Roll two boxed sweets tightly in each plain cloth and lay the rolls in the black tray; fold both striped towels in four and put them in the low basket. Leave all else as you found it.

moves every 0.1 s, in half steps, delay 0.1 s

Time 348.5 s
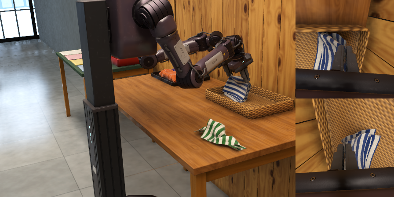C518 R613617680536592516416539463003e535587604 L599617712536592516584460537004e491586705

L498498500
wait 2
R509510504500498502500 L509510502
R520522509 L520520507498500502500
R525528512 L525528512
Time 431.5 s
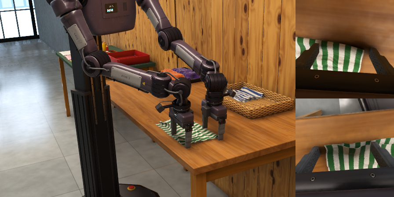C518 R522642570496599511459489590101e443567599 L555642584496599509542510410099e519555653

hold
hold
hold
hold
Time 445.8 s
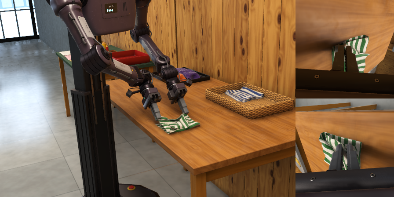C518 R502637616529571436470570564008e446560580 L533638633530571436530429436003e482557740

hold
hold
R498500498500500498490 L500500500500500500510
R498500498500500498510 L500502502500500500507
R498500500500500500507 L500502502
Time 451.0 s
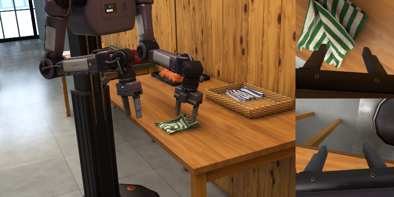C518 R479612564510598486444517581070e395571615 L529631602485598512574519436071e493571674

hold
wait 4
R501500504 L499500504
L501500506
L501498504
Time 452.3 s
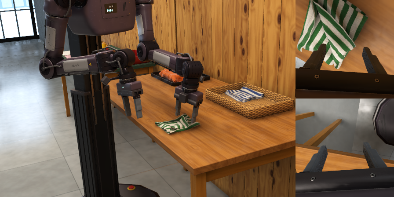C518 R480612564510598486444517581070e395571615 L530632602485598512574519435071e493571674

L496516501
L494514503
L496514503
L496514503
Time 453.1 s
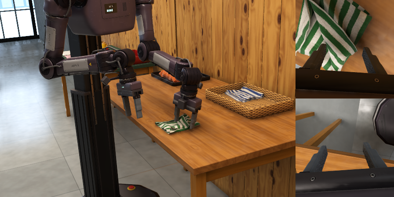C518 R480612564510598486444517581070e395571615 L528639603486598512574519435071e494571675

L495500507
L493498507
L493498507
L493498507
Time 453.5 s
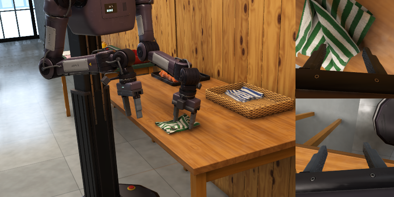C518 R480612564510598486444517581070e395571615 L527639604486598512574519435071e493571676

L493496507
L493494507
L495492505
L495492505
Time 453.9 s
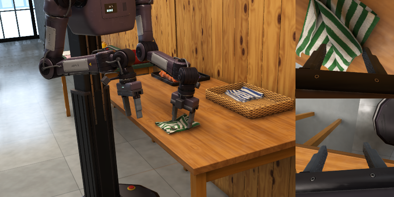C518 R480612564510598486444517581070e395571615 L526638605486598512574519435071e492572677

L495492505
L495494505
L497494505
L497494505
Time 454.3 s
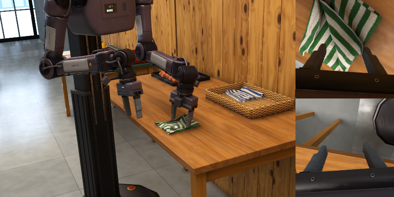C518 R480612564510598486444517581070e395571615 L525637605486598512574519435071e491572678

L495494505
L495494505
L495496507
L495498507
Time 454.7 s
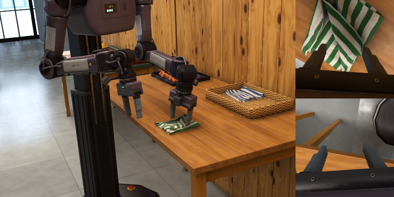C518 R480612564510598486444517581070e395571615 L524636606486598512574519435071e490572679

L495498507
L495498505
L495498505
hold
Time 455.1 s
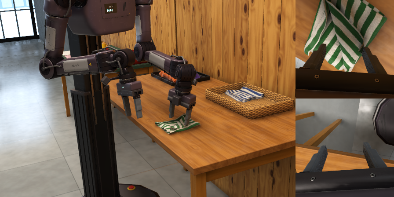C518 R480612564510598486444517581070e395571615 L523636607486598512574519435071e489572680

hold
hold
L500500502500500500494
hold
L500500502
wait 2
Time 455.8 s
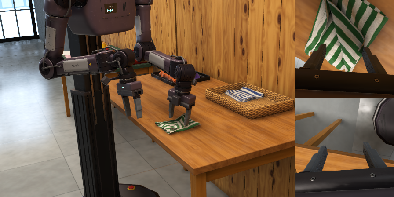C518 R480612564510598486444517581070e395571615 L523636607485598512574519435071e489572680

hold
L500500502500500500494
L502500500
L504500499500500498494
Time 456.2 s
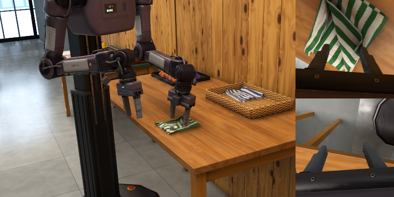C518 R480612564510598486444517581070e395571615 L523636607485598513574519435059e489572680

L506500497
L506502499500500500494
L504502499498500500500
L504502499498500500494
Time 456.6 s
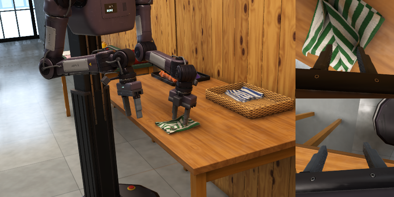C518 R480612564510598486444517581070e395571615 L524636607486598513574519436047e490572679

L504502499
L504500497500500498494
L504500497
L504500497500500498494
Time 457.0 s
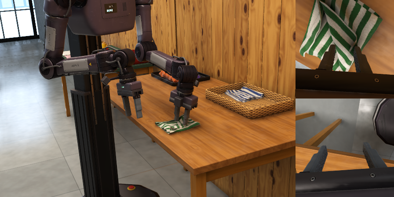C518 R480612564510598486444517581070e395571615 L525637606486598512574518435035e491572679

L504500497
L506500499498500498495
L506500499
L504500497497500496494
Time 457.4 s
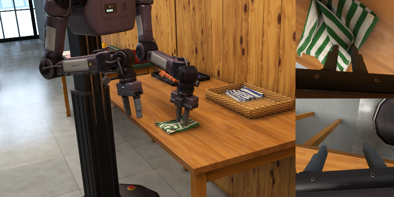C518 R480612564510598486444517581070e395571615 L526637605488599511574517435024e492572678

L504500497495500497500
L504502499495500497494
L504500497495500497500
L504500497497500494496
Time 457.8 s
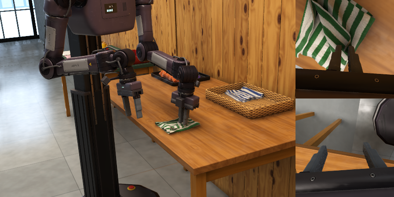C518 R480612564510598486444517581070e395571615 L527638604490599509575514435012e493572679

L504500497497500494500
L504498497495500497497
L504498497495500497500
L504500499497500496500
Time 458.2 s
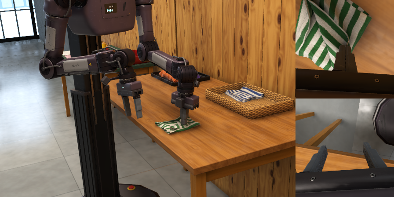C518 R480612564510598486444517581070e395571615 L528638603493600507575510435000e493572681

L504500499497500496500
L502500500495500497500
L500500500495500495500
L498498502
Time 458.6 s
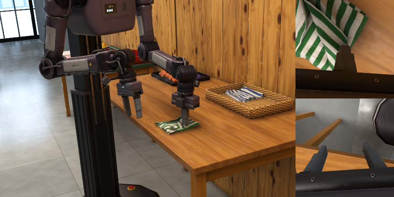C518 R480612564510598486444517581070e395571615 L529638602496600504575506434000e494573682

hold
hold
hold
L498498500498500498509
L498496500497500496514
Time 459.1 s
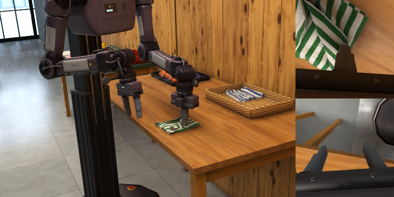C518 R480612564510598486444517581070e395571615 L529638602497600502575504434000e494573683

L498496502497500496500
L498496500497500496521
L498498500497500496500
L498498502498500498506
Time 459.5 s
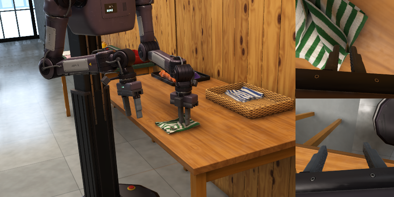C518 R480612564510598486444517581070e395571615 L529637602500600500575500434021e494573685

L498500502498500498500
L498498502497500496507
L498498502
L498500502498500498500
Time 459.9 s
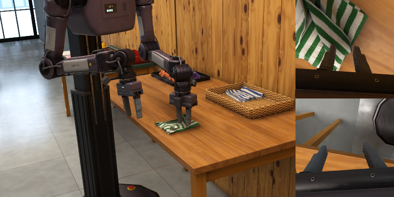C518 R480612564510598486444517581070e395571615 L529637602502600499575498434034e495573687

L498502502498500498500
L498504502498500498504
L498506502498500498500
L498506502
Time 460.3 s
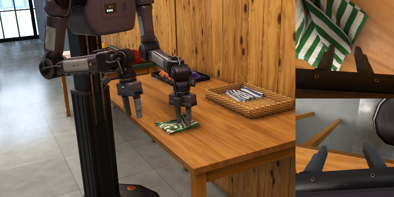C518 R480612564510598486444517581070e395571615 L528638602503600497575496434038e495573688

hold
hold
hold
L500500502503500504500
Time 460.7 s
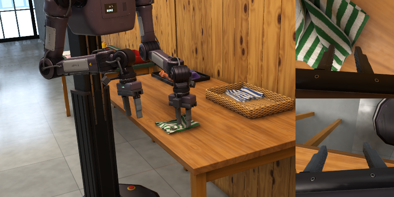C518 R480612564510598486444517581070e395571615 L528639602504600497575495434038e495573688

L501502504507500507497
L501502504510500508497
L501502504510500510494
L499500504508500509500
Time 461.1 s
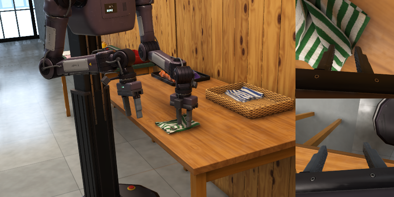C518 R480612564510598486444517581070e395571615 L529639603498600502575503434035e495573685

L496500503505500507494
L500500502
L502498502500500502494
L502500502
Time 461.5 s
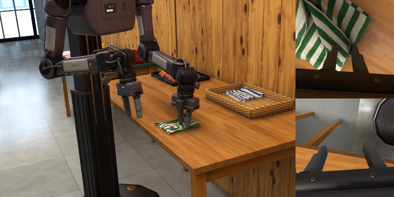C518 R480612564510598486444517581070e395571615 L529640603494600506575509435020e494572681

L502500500500500500494
L502500500498500498500
L502500498497500496495
L502500500497500496500
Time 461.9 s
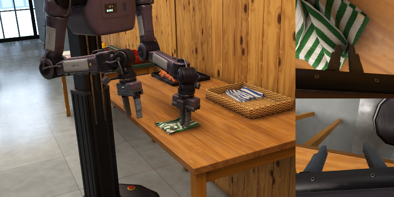C518 R480612564510598486444517581070e395571615 L529640603494600505575508434014e494572680

L504498499497500496497
L504500497497500496500
L506500497495500497497
L504498499495500497500
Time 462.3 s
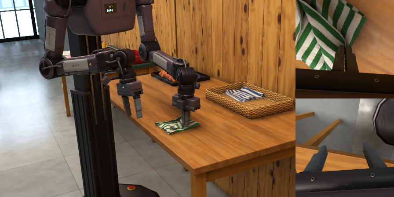C518 R480612564510598486444517581070e395571615 L530640602497600503575505434002e495572681

L502498500497500496500
L500498500499500496504
hold
hold
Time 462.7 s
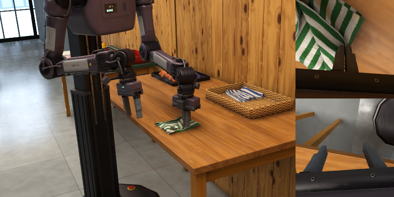C518 R480612564510598486444517581070e395571615 L531640601499600502575502434002e496573683

hold
hold
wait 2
L496492503498500498500
L495484505495500497500
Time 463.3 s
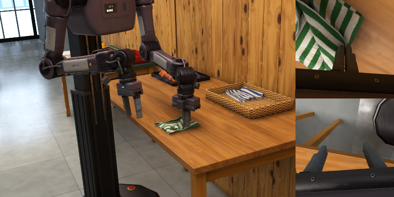C518 R480612564510598486444517581070e395571615 L531640601499600502575502434002e496573683

R498498502 L491478508495498495500
L490474510495498493500
L488474510493500493500
L487474508492498491500
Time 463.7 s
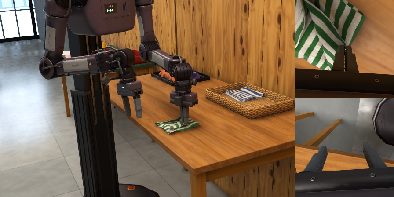C518 R479612564510598486444517581070e395571615 L529635602503600498576496435002e495573687

L484476511490496488500
L478474514489496486500
L473476517487496486500
L471478520485496484500
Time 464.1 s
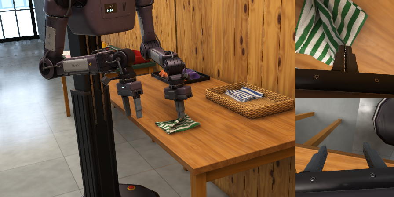C518 R479612564510598486444517581070e395571615 L525630604512599491576485437002e497573697

L469482520487496482500
L469486518487496484500
L468492516487496484500
L468494516487496484500
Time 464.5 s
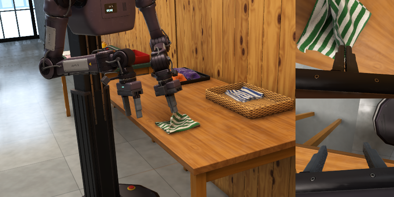C518 R479612564510598486444517581070e395571615 L519626608525595481575469442002e510569709

L471500518489496486500
L469504518492498487500
L471508518492498489500
L473512517492498489500
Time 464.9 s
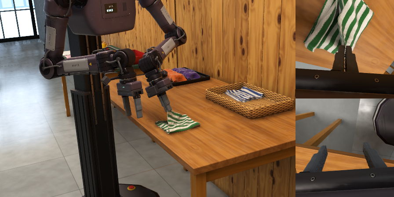C518 R480612564510598486444517581070e395571615 L513626611535590475573457447002e531560706

L475514517492498489500
L476514515494498489500
L476514513494496489500
L480514512494496489500
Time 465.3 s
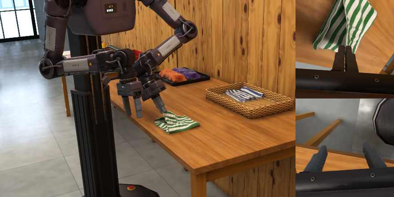C518 R480612564510598486444517581070e395571615 L508628615544584470570446452002e541553692

L484514511494498491500
L484514511495498493500
L486512511495496493500
L489512508496498491500
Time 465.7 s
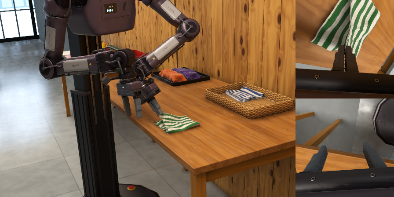C518 R480612564510598486444517581070e395571615 L505631616550580467567440456002e542550678

L491512506496500491500
L492512503495500493500
L496506503
hold
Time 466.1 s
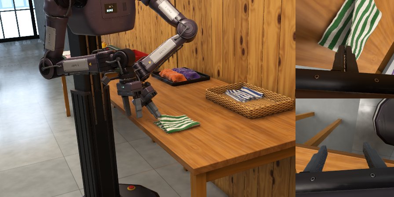C518 R479612564510598486444517581070e395571615 L502635618556575464563433460002e539549669

hold
L497504505
L497508505
L497508507
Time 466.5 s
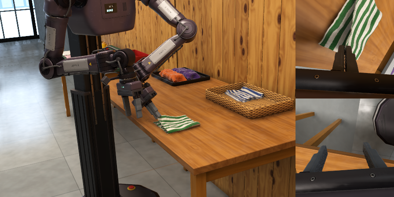C518 R480612564510598486444517581070e395571615 L502635618556574464563433460002e539550669

L497506505500500500510
L496504503500500500506
L498500502500500500508
hold
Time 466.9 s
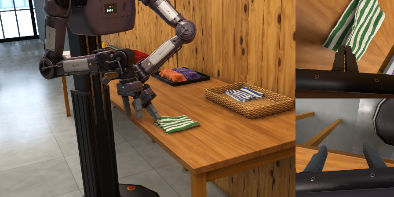C518 R479612564510598486444517581070e395571615 L502637618556575464563433460002e538550669

hold
hold
hold
hold
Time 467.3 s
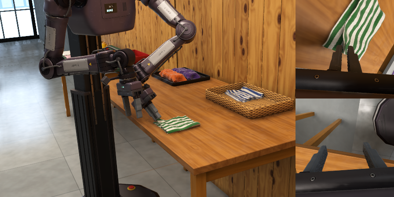C518 R480612564510598486444517581070e395571615 L502637619556575464563433460010e538550669

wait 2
L495498505
L489498508500500498503
L487498508
L485498509500500500504
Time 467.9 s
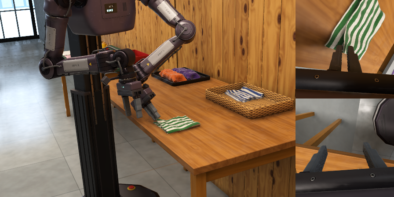C518 R480612564510598486444517581070e395571615 L500637619557574464563433460010e538550668

L486496511
L486494513
L488492510
L489490506500500500507
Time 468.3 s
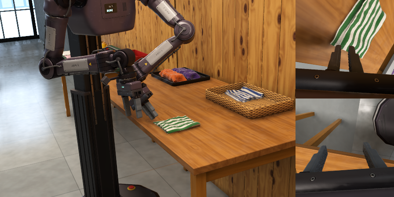C518 R479612564510598486444517581070e395571615 L498636621557574464563433460014e537550666

L494484503503498504500
L498474502506498509505
L498466502509496515500
L500460502511494518504
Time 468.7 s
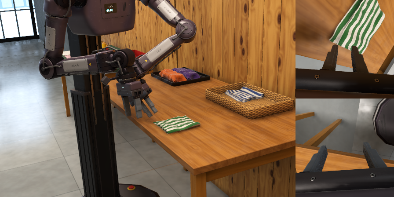C518 R479612564510598486444517581070e395571615 L497632622554577467565436459026e538550668

L502458502509494519500
L502464500509496515500e501514561
L502478500506498509500e496510533
Le498504511
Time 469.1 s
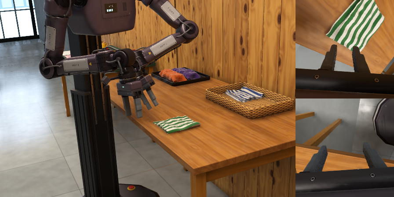C518 R480612564510598486444517581070e395571615 L497624622545586475575449457030e541552683

hold
hold
hold
R501500516502498502500 L499498504501502504507
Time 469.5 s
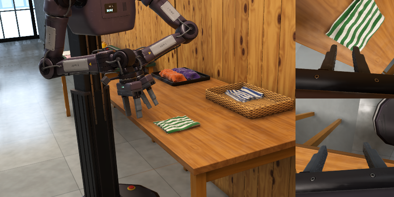C518 R480612564510598486444517581070e395571615 L497623621543587476576450457030e540553684

R502504532504496501503 L501496506504504509513
R502506542504494501500 L501496508506506513500
R502506546504492501504 L506494509509508515519
R503506548504492501500 L508494509509508515500
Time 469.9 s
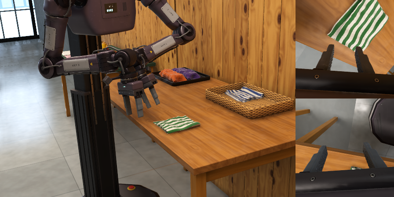C518 R480614571509599489441514579070e394570616 L498622622536591478578458453048e538556694

R503506550507492503505 L508494509507508515506
R501508553507492503500 L506494509507508517500
R504508554507490503500 L508494509509508517507
R504508554509490502500 L508494509509510517500
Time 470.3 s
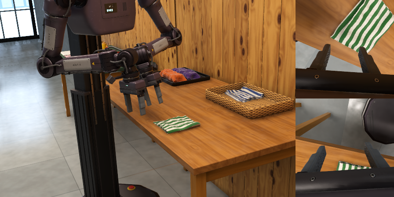C518 R481615582508600494435510576075e392570617 L500621624522596483579472445061e523563713

R504508554508492501500 L510494508509510517506
R503508552506492501500 L510494510509508517500
R503508550507490503503 L508494509509506515506
R503508548507492503500 L508494509508506513500
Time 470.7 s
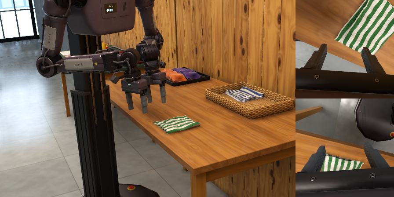C518 R482617594507600500430505571075e392569619 L501620626508599488578487438073e500567721

R502508546506492501505 L508496509508508513506
R501506540504492501500 L505496507506506513500
R500504535504494501500 L503496506506504511500
R500502520
